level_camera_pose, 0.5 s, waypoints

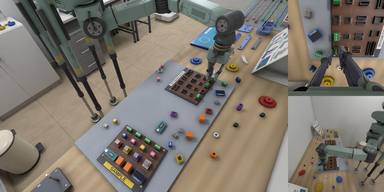R 273 514 549, 0 100 0, -76 0 65, 19. Base. Camera 570, -8 75 66, 99 10 0
R568628387500600500424500565019 B500500500

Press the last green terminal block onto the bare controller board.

R576627383500600500443500582034
